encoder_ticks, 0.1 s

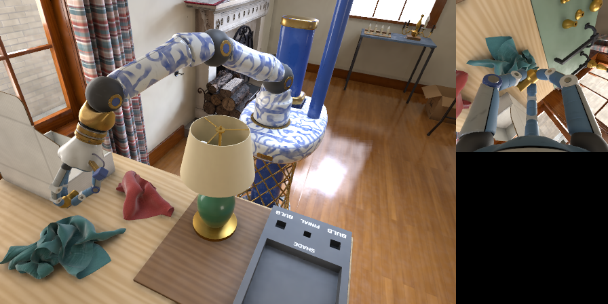R joints 27 59 14 46 -18 46 40, 761 -281 238, 46 -21 -86, 48 -75 45, 19, tips 0 -18 147, 15 9 147, -15 8 146. Torso joints 553. Base. Camera 1039 202 704, -76 -29 -58, -40 91 7
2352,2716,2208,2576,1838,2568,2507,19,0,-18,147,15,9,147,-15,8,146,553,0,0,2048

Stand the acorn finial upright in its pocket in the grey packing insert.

2354,2655,2261,2604,1788,2619,2409,4,0,-5,141,-2,-1,137,2,-1,137,553,0,0,2048
